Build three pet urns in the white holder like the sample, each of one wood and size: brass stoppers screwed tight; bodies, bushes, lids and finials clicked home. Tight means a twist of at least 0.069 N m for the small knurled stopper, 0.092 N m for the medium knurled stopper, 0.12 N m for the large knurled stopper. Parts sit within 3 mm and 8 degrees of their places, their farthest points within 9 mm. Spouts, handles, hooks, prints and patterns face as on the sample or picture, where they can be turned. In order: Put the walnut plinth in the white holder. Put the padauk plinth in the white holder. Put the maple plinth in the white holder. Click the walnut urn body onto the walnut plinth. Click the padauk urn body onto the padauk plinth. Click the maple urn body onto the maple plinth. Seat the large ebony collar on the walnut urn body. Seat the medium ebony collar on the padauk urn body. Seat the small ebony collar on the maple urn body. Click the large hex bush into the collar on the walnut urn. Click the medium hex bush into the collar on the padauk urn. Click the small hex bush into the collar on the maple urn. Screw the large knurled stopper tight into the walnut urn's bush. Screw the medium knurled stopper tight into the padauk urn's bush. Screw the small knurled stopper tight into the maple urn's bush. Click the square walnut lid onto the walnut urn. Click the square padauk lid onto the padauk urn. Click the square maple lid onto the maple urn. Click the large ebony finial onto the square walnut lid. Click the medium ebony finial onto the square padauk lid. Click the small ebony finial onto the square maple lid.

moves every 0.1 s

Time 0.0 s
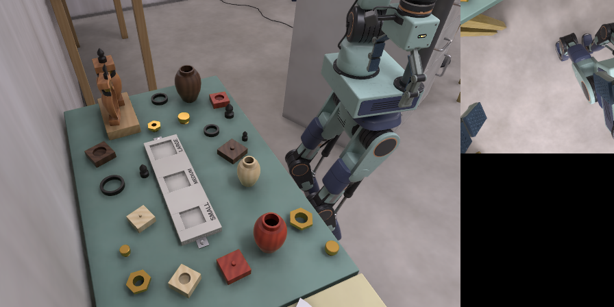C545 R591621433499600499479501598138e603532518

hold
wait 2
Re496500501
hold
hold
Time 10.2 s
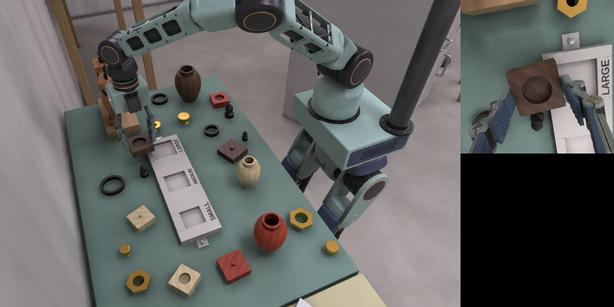C545 R437671445499600500588501547064e513567426

R550498500500510499500
R537498501501506498500
R524499501501503498500
R511500500
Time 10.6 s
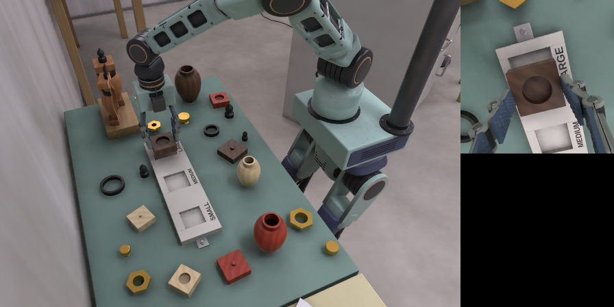C545 R451670445500600500592500539064e524557424

hold
hold
hold
R497506502
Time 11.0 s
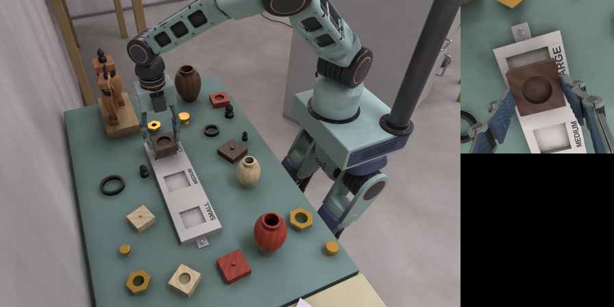C545 R451670445500600500592500539064e524557423

R495512503
R496514502
R498512501
R500510501
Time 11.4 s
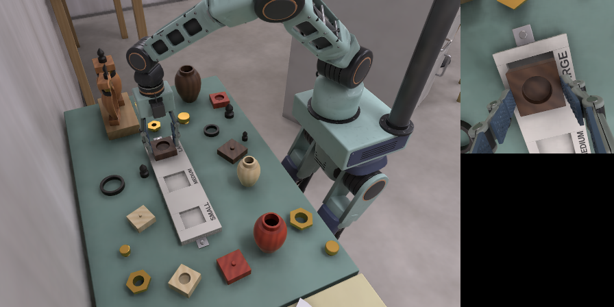C545 R450676446500600500592500539064e521560423

R500508500
R500508500
hold
hold
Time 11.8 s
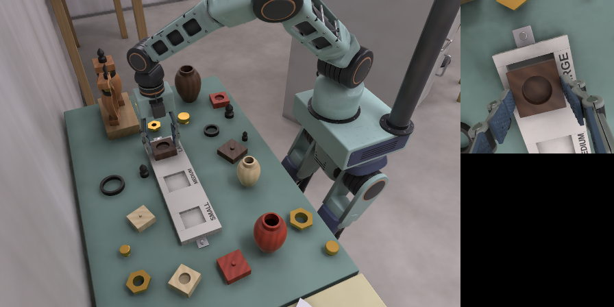C545 R449677446500600500592500540065e520560424

hold
R500503499
R500501498500500500511
hold
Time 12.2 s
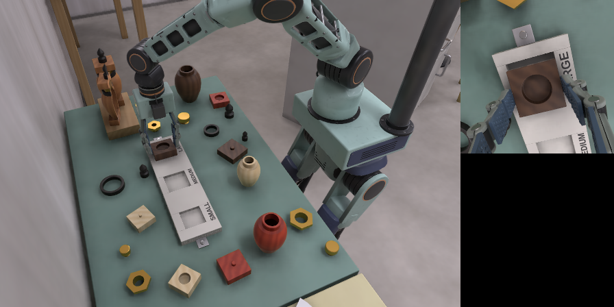C545 R449677446500600500592500540071e520560424

R500500500
hold
hold
hold
R502490501500500500493
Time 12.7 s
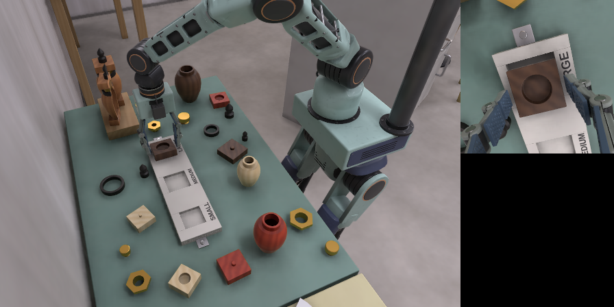C545 R449677446500600500592500540076e520560424

R506481504
R516481512501500501500
R527488520501501500500
R536492528501502500500e523480509
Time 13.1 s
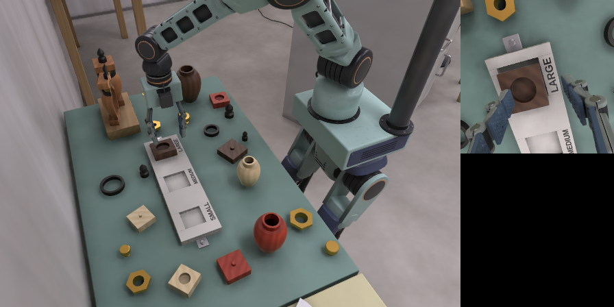C545 R454671450499600501592501539069e527554427

R540494532502502500500
R540495536503502501500
R538496539503502501500
R535496542503502500500
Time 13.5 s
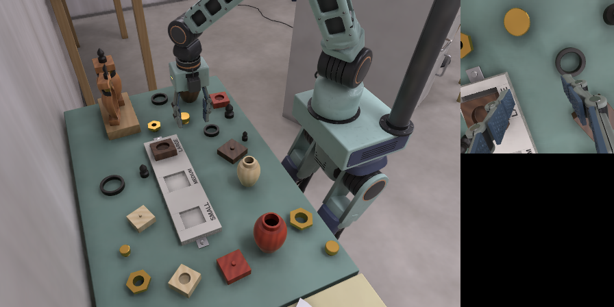C545 R473668467497600504593501536069e538545434

R530496544503502500500
R526495547503503500500
R522495549503503500500
R519496551503502500500
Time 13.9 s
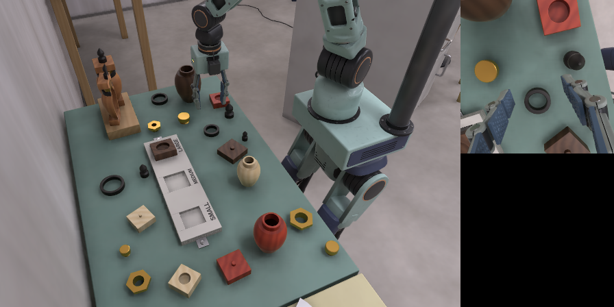C545 R484666487496600507594501533069e542540443

R516497551503502500500
R512503543
R509511534
R505516521
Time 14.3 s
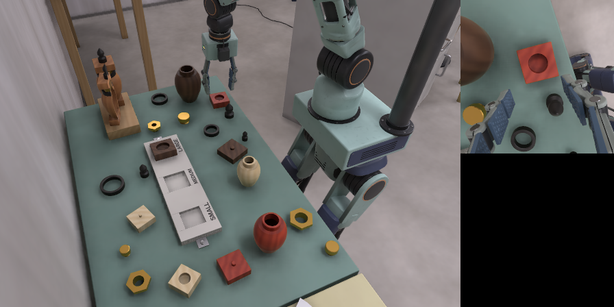C545 R490666504496600509595501531069e538540450

R502515508501501500500
R500509501
R500503500
hold
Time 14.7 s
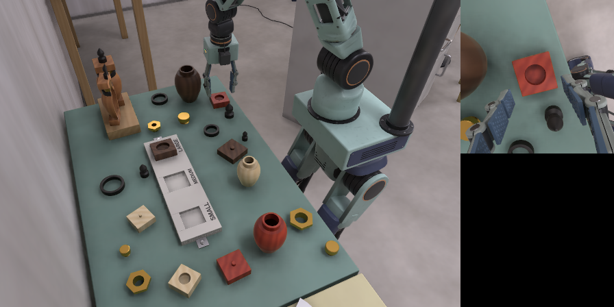C545 R491671508497599510595500530069e534542451

hold
R499500501500493500509
R499501503500485500500
R499500504500482500500
